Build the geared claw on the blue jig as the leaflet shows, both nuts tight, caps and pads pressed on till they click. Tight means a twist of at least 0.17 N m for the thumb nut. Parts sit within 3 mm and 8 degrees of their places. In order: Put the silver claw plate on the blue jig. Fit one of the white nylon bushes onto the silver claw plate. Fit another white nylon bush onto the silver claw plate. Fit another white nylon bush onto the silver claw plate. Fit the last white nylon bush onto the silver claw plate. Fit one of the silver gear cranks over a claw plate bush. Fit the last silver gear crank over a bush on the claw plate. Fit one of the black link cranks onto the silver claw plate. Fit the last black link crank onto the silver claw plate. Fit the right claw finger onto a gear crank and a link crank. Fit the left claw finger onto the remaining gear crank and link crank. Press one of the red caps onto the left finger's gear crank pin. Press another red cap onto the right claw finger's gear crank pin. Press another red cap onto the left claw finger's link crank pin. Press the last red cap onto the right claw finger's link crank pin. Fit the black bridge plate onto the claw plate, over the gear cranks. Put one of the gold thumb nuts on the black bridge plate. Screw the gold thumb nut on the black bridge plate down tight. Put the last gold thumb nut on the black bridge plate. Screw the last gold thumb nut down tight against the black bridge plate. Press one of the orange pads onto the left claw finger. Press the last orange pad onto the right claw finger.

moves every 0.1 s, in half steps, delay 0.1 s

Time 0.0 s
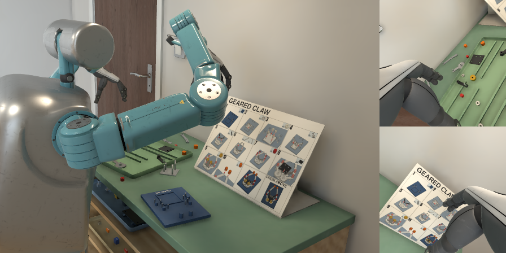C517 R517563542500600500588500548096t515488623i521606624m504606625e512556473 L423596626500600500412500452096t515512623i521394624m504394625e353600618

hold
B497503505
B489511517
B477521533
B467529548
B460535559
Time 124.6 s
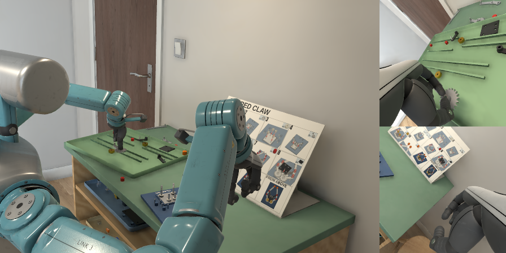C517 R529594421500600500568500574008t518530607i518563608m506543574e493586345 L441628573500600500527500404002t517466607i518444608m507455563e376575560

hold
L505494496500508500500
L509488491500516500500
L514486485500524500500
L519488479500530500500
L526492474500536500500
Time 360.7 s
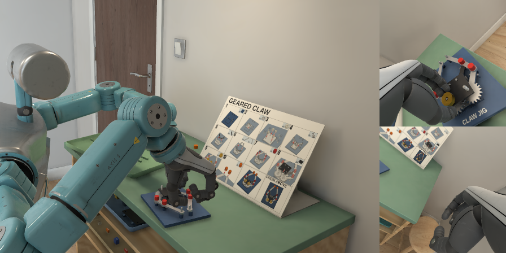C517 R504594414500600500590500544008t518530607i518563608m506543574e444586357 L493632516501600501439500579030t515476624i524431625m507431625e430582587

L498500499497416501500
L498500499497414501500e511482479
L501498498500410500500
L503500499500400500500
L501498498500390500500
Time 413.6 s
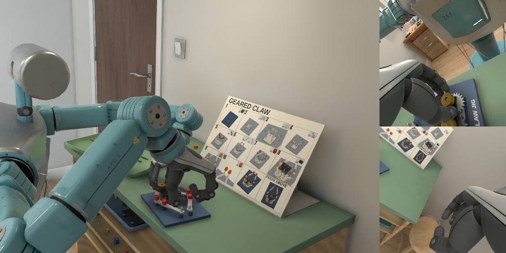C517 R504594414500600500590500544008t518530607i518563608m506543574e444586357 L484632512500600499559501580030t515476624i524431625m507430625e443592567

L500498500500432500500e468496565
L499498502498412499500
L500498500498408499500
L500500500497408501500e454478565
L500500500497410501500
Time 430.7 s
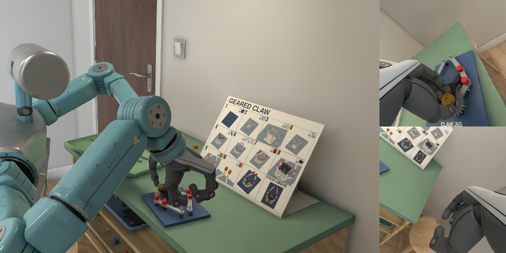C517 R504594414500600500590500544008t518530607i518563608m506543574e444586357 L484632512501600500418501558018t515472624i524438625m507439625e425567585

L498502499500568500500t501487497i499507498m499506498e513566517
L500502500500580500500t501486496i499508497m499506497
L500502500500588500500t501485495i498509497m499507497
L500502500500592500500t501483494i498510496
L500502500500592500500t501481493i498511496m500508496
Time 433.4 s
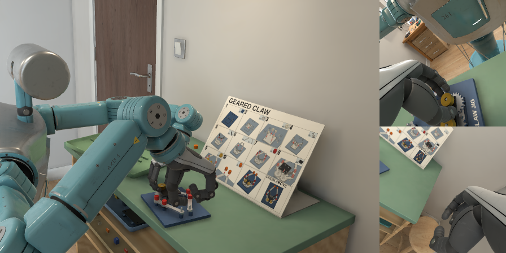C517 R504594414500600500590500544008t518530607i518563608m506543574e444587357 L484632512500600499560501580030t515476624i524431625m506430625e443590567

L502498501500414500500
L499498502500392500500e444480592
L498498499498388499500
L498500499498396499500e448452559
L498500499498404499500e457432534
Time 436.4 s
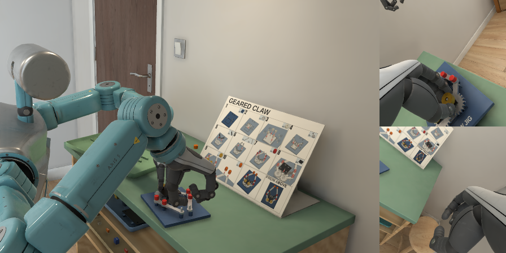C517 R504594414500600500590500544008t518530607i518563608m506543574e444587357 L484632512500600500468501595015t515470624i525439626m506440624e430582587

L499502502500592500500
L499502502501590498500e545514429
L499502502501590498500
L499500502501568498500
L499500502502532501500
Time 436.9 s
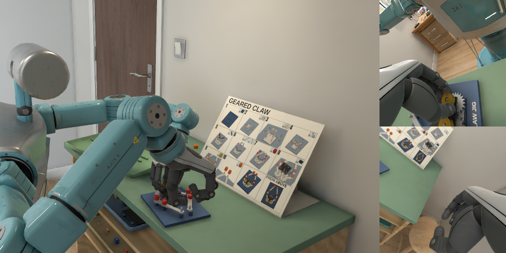C517 R504594414501600500590500544008t518530607i518563608m506543574e444586357 L484632511500600498553501585015t515470624i525439626m506441625e441590571

L499500502503508499500t502484495i497512496m500506497
Lt502486496i497511496m500505498
Lt502484495i497512496m500506498
Lt502487497i499509497m500505498
Lt500496499i500503499m500502499
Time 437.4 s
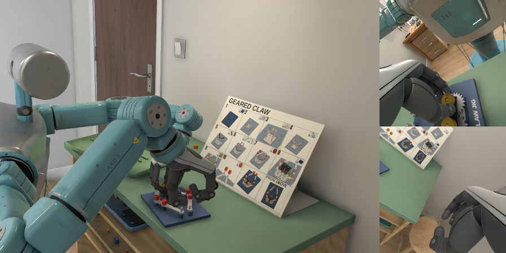C517 R504594414500600500590500544008t518530607i518563608m506543574e444586357 L484632512500600499560501580016t515471624i524439626m507440625e443590567

L501500503t500501500i500499500m500499500
Lt500501500i500498500
Lt500502500i500498500m500498500
Lt500502500i500498500m500498500
Lt500505500i500493500m500493500
Lt501503500m500492500
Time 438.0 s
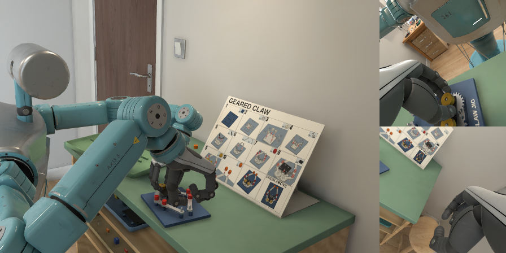C517 R504594414500600500590500544008t518530607i518563608m506543574e444586357 L484632512500600499560500580022t514474624i524436626m507437625e443590567

Lt501501500i499496499
Lm500498500
L500498500500490500500
L500498500500450500500m500501500e479492548
L500498500500410500500
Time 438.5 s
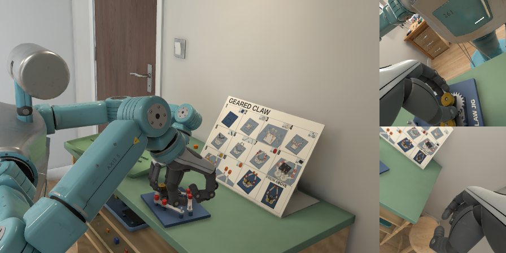C517 R504594414500600500590500544008t518530607i518563608m506543574e443586357 L484632512500600500554500584030t515476624i523431625m507430625e443590568

L499498502500392500500e445480591
L500498500498390499500
L500498500498396499500e448448557
L498500499496404500500e456428532
L498500499496412500500
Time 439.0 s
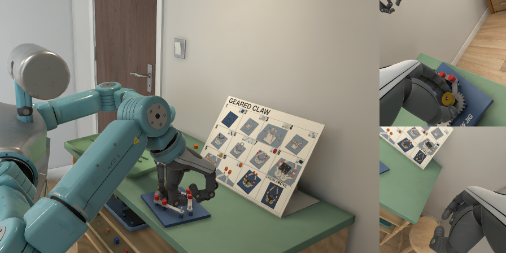C517 R504594414500600500590500544008t518530607i518563608m506543574e444587357 L484632512500600501465499594030t515476624i523431625m507431625e430583586

L498500499498420499500
L498500499498424499500e486424474
L499500497498444499500
hold
hold
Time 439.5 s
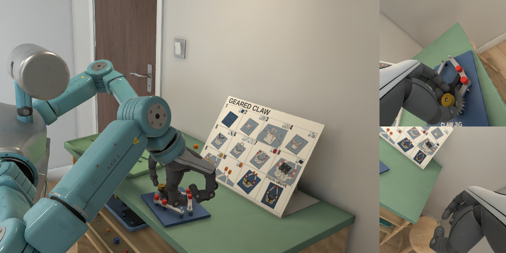C517 R504594414500600500590500544008t518530607i518563608m506543574e444587357 L484632512501600500417501556030t515476624i523431625m507431625e425564584

L502500501500498500500
hold
hold
Lt500497500i500503500m500504500
Lt500496500i500504500m500505500
Lt500496500m500505500
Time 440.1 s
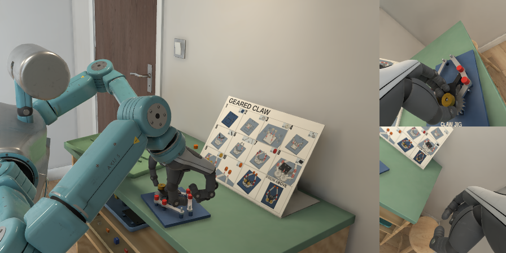C517 R504594414500600500590500544008t518530607i518563608m506543574e444587357 L484632512501600500416501555028t515475624i523431625m507432625e425564584

Lt500496500i500504500m500505500
Lt500501500i500504500m500505500
L500500500i500504500m500505500
Li500504500m499500500
Li500504500m500499500
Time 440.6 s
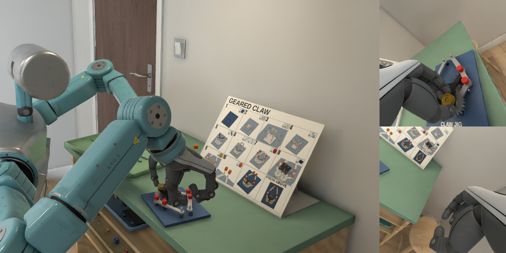C517 R504594414500600500590500544008t518530607i518563608m506543574e444587357 L484632512501600500416501555020t515474624i524438625m506439626e425564584

Lt500494499i500501500m500504499
Lt501486497i499504498m500507497
L499500502500504500500t501487497
L499502502500512500500t501487497i499506498m499507497
L500502500500526500500t502487496i499507498m499508497
L500502500502544501500t501486496i499508498m500509497
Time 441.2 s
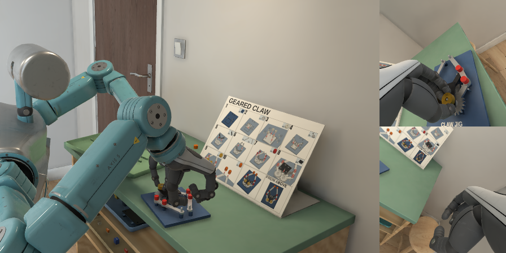C517 R504594414500600500590500544008t518530607i518563608m506543574e444587357 L484632512501600500420501560017t515471624i523438625m506440625e425565585

L500502500502562501500m500508497
L498502499500576500500t500485496i499509497e521584516
L500502500500586500500t501483495i499510497m499509496
L499502502500590500500t501481494m499510496
L500502500500590500500
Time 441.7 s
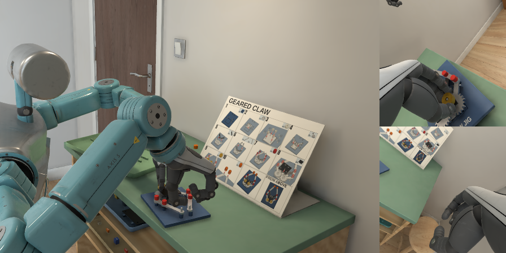C517 R504594414500600500590500544008t518530607i518563608m506543574e444586357 L484632512501600500470500595016t516470624i524438625m506441625e429580588

L500502500500590500500i498511496
L500502500502590501500e546520432
L499502502502590501500
L499502502501580498500
L499502502501548498500
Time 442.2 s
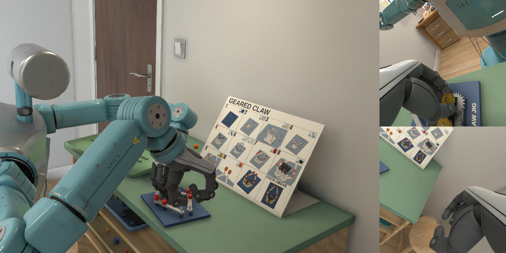C517 R504594414500600500590500544008t518530607i518563608m506543574e444586357 L484632512500600499548501588015t515470624i524439625m505441625e440590573

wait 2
Lt501483494i498509497m500508496
Lt500492498i499504499m500504498
L501500503t500501500i501500500m500499500
Lt500501500i500499500
Lt500502500i500498500m500499500
Lt500502500i500498500m500498500
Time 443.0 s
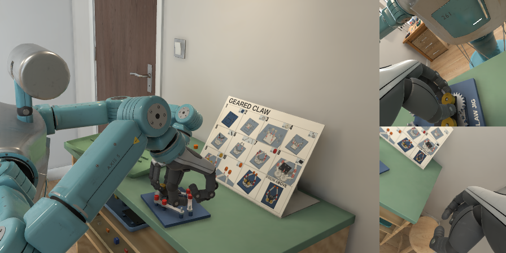C517 R504594414500600500590500544008t518530607i518563608m506543574e444586357 L484632512500600499560501580019t515472624i524437625m505439625e443590567

Lt500504500i500497500m500496500
L500500500i500495500m500491500
Lt500502500m501491499
Lm501495500
Lm501500500
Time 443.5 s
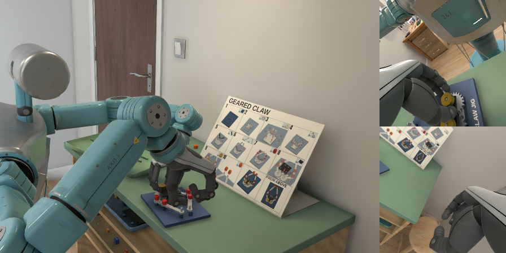C517 R504594414500600500590500544008t518530607i518563608m506543574e444586357 L484632512500600499559500580030t515476624i524431625m506430625e443590567

L500498500500474500500e488492526
L500498500500438500500
L499498502500414500500
L499498502499408502500e452480576
L500498500497406501500
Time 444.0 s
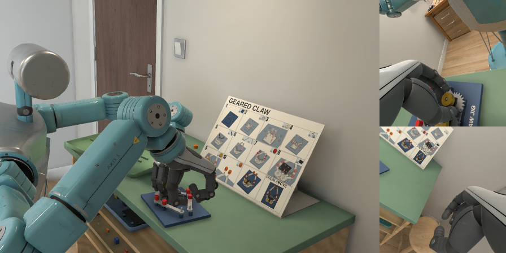C517 R504594414500600500590500544008t518530607i518563608m506543574e444586357 L484632512500600500518500598030t515476624i524431625m507431625e438589577

L500500500498406499500
L498500499498410499500e456440536
L498500499498414499500
L498500499498416499500e471410493
L498502499498420499500
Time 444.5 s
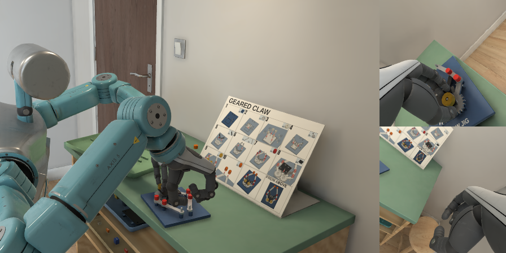C517 R504594414500600500590500544008t518530607i518563608m506543574e444586357 L484632512501600500441500581030t515476624i524431625m507431625e427576588

L500500500498428499500
L503500499497456501500e501478484
hold
L500500500
hold
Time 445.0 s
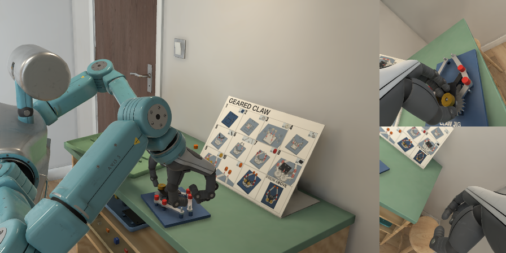C517 R504595414500600500590500544008t518530607i518563608m506543574e444587357 L484632512501600500414501551030t515476624i524431625m507431625e425564584

hold
hold
hold
L500502500
hold
hold
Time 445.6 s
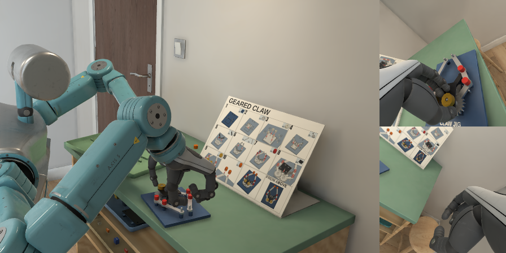C517 R504594414500600500590500544008t518530607i518563608m506543574e444587357 L484632512501600500414501551030t515476624i524431625m507431625e425564584

hold
Lt500497500i500504500m500503500
Lt500496500i500505500m500505500
Lt500496500i500505500m500505500
Lt500496500i500505500m500505500
Lt500501500i500505500m500505500
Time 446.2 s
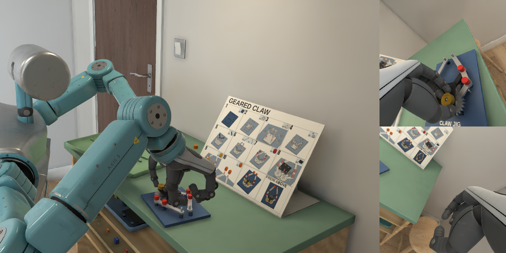C517 R504594414500600500590500544008t518530607i518563608m506543574e444587357 L484632512501600500414501551022t515473624i524436625m507436625e425564584

L500500500t500502500i500506500m500505500
Lt500499500i499501500m500501500
L499502502502510501500t501490498i499504498m500503498
L499502502502524501500t502482496i498508497m499507497
L500502500500542500500t502479494i498511496m499510496
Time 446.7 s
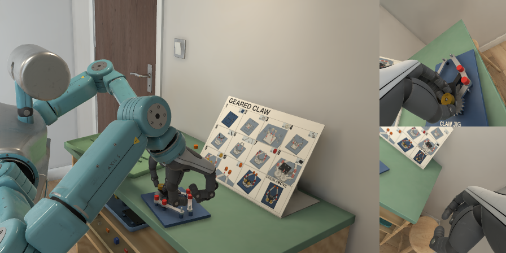C517 R504594414500600500590500544008t518530607i518563608m506543574e444587357 L484632512500600500417500555018t515471624i524438626m507439625e425564584

L500502500500558500500t501481494m499509496
L500502500500574500500t501480494i498513496m500510496e518582521
L500502500500582500500m500509496
L500502500500588500500
L500502500500592500500
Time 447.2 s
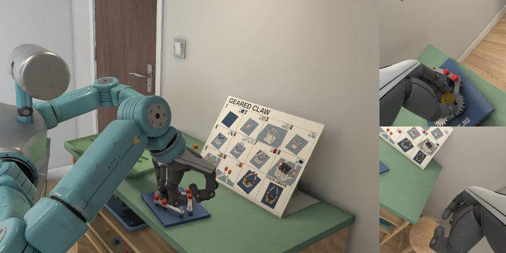C517 R504594414500600500590500544008t518530607i518563608m506543574e444587357 L484632512500600500462500593015t515470624i524439626m506440625e428579588

L500502500500594500500e544542450
L499502502501594498500
L499502502501594498500
L500502500500590500500e545508417
L500500500502560501500
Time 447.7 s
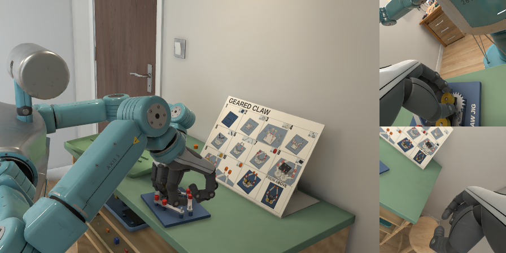C517 R504594414500600500590500544008t518530607i518563608m506543574e443586357 L484632512500600498544501590015t515470624i524439626m506440625e439590575

L500500500503526499500
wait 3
Lt501489497i499507498m500505498
Lt500499500i500501500m500501500
Lt500501500i500499500m500499500
Lt500501500i500498500m500498500
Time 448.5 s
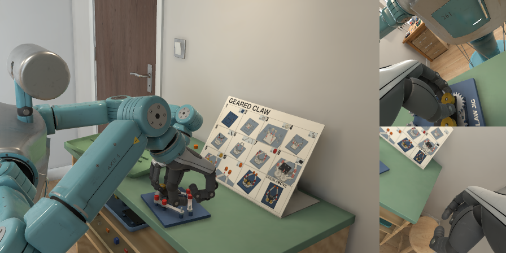C517 R504594414500600500590500544008t518530607i518563608m506543574e444587357 L484632512500600499560501580018t515472625i525438626m506439625e443590567

Lt500502500i500498500m500498500
Lt500502500i500498500m500498500
Lt500505500i499493500m500493500
Lt500503500i499494500m500493500
Lm500495500
Lt501500500i500500499
L500498500500478500500
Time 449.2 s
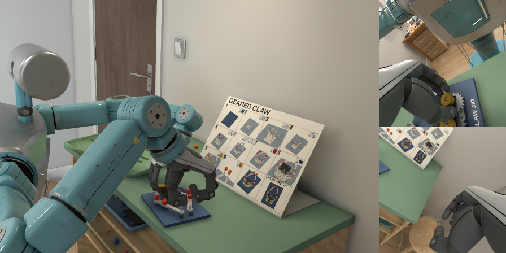C517 R504594414500600500590500544008t518530607i518563608m506543574e444587357 L484632512500600499560501580030t514476625i524430626m506431625e443590567

L502498501500436500500
L501498503500402500500e451484589
L499498502500388500500
L498498499498390499500
L498500499498398499500e451442547
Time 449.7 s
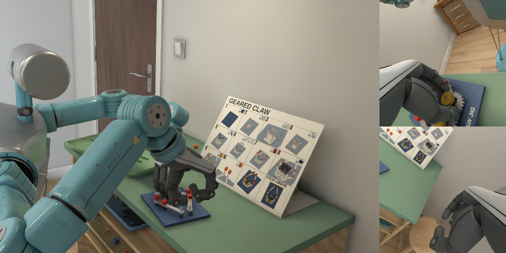C517 R504594414500600500590500544008t518530607i518563608m506543574e444587357 L484632512500600500514500599030t515476625i524431625m506431625e435587582

L498500499498406499500e457416523
L498500499498414499500
L498500499498422499500
L500502500498428499500
L500500500498450499500
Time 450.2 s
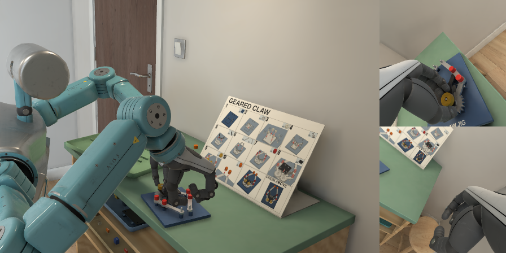C517 R504594414500600500590500544008t518530607i518563608m506543574e444586357 L484632512500600500429500571030t515476625i524431625m506431625e425568586

L500498500
hold
hold
hold
hold
Lt500497500i500501500m500502500
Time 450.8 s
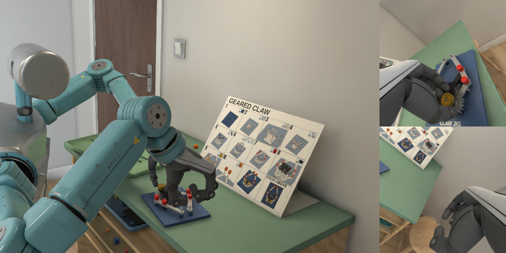C517 R504594414500600500590500544008t518530607i518563608m506543574e444586357 L484632512501600500416501554030t515476625i524431625m506431625e425564584

Lt500494500i500504500m500505500
Lm500505500
Lt500495500i500504500m500505500
Lt500500499i500504500m500505500
Lt500501500i500504501m500505500
Li500502500m500501499
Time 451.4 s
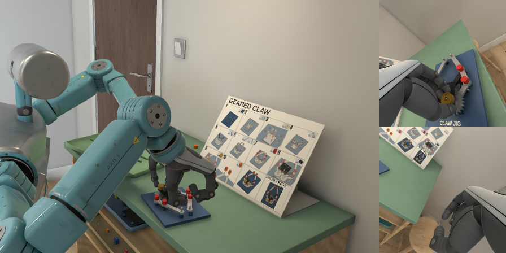C517 R504594414500600500590500544008t518530607i518563608m506543574e444586357 L484632512501600500416501554020t515471625i524436625m506437626e425564584

L500502500500508500500t501490498i499502499m500502498
L500502500500520500500t501482495i499505498m500505497
L500502500500540500500t502477492i498508497m499509496
L501500498500556500500t502479493i499509497
L501500498500572500500i499510497e518582521
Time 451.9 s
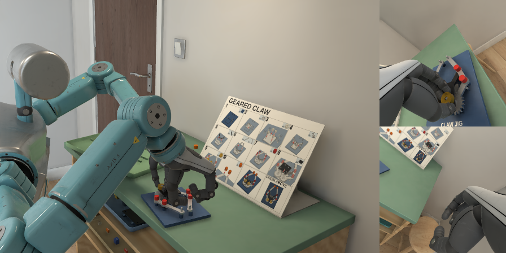C517 R504594414500600500590500544008t518530607i518563608m506543574e444586357 L484633512501600500424501566016t516469624i524437625m506439625e425567586

L500500500500582500500m500508497
L500502500500588500500t501480493
L500500500500590500500
L498500499500592500500
L498502499502592501500e549526434
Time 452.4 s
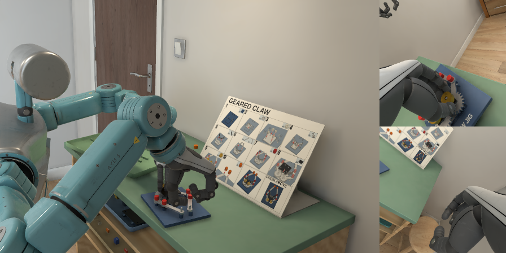C517 R504594414500600500590500544008t518530607i518563608m506543574e444587357 L484632512501600499486501599015t516468624i524437625m506439625e432586585

L498500499502592501500
L498500499500590500500
L498500499500562500500
hold
L498500499503506499500
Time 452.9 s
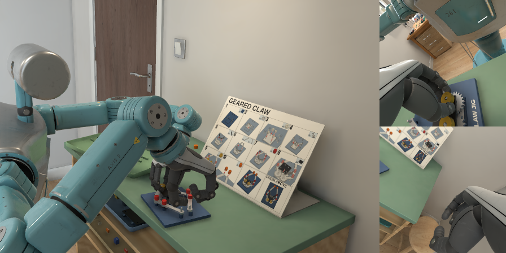C517 R504595414500600500590500544008t518530607i518563608m506543574e444586357 L484632512499600498558502582015t515469624i524437625m506439625e443591568

hold
hold
Lt501488497i499506498m500505498
L499500502t500498500i500501500m500501500
Lt500501500i500499500m500499500
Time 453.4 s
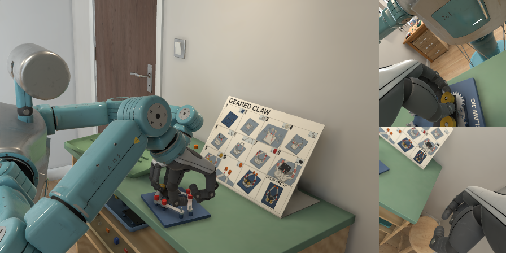C517 R504594414500600500590500544008t518530607i518563608m506543574e444586357 L484632512499600498560502580016t515469624i524437625m506439625e443591567

Lt500501500i500498500m500498500
Lt500501500i500498500m500498500
L500500500t500502500i500497500m500497500
Lt500505500i500496500m500494500
Lm500494500
Lt500502500
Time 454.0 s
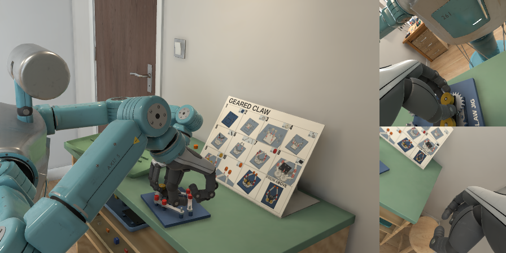C517 R504594414500600500590500544008t518530607i518563608m506543574e444587357 L484632512499600499560501580024t515473625i524433626m506435625e443591567

hold
L500498500500486500500e492492516
L502498501501452498500
L501498503501422498500
L499498502500408500500e452484579
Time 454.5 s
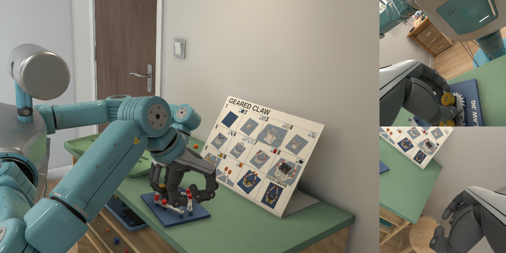C517 R504595414500600500590500544008t518530607i518563608m506543574e444587357 L484632512500600500548500588029t515475625i524431626m506431625e441590571

L498498499497406501500
L498498499498408499500e451460559
L500502500498408499500
L500500500498410499500
L498500499498412499500e467414503
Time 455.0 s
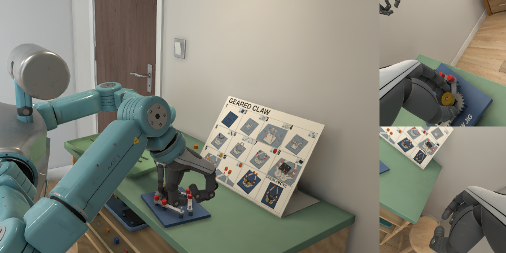C517 R504595414500600500590500544008t518530607i518563608m506543574e444587357 L484632512501600501467499594029t515475625i524431626m506431625e430582587

L498500499497418501500
L498500499497424501500
L500502500498446499500
hold
hold
